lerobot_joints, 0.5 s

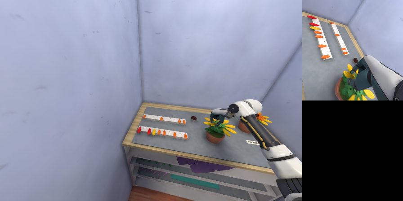R joints 22 60 93 66 -76 -12, 493 -515 202, 1 -4 -100, 97 25 0, 5, tips 15 32 124, 15 61 126, 7 44 67, -10 41 59, -21 40 54. Torso joints 393. Base. Head -10 31. Camera 87 -22 678, 84 -14 -53, -17 -99 0
{"j1.pos": 22.1, "j2.pos": 60.0, "j3.pos": 92.6, "j4.pos": 66.4, "j5.pos": -75.9, "j6.pos": -12.5, "grip.pos": 5, "thumb_x.pos": 15.1, "thumb_y.pos": 32.3, "thumb_z.pos": 124.4, "index_x.pos": 15.3, "index_y.pos": 61.0, "index_z.pos": 126.0, "middle_x.pos": 6.5, "middle_y.pos": 43.6, "middle_z.pos": 66.6, "ring_x.pos": -9.6, "ring_y.pos": 41.4, "ring_z.pos": 58.9, "little_x.pos": -21.4, "little_y.pos": 40.2, "little_z.pos": 53.9, "t1.pos": 393.3, "forward.pos": 0.0, "left.pos": 0.0, "turn_left.pos": 0.0, "pan.pos": -9.9, "tilt.pos": 30.9}

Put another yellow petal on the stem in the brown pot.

{"j1.pos": 21.6, "j2.pos": 59.1, "j3.pos": 92.6, "j4.pos": 65.1, "j5.pos": -75.3, "j6.pos": -11.8, "grip.pos": 0, "thumb_x.pos": 15.9, "thumb_y.pos": 38.9, "thumb_z.pos": 122.8, "index_x.pos": 16.1, "index_y.pos": 54.5, "index_z.pos": 124.2, "middle_x.pos": 6.5, "middle_y.pos": 43.6, "middle_z.pos": 66.5, "ring_x.pos": -9.8, "ring_y.pos": 40.8, "ring_z.pos": 59.4, "little_x.pos": -21.0, "little_y.pos": 40.2, "little_z.pos": 53.9, "t1.pos": 393.4, "forward.pos": 0.0, "left.pos": 0.1, "turn_left.pos": 0.0, "pan.pos": -9.8, "tilt.pos": 30.9}
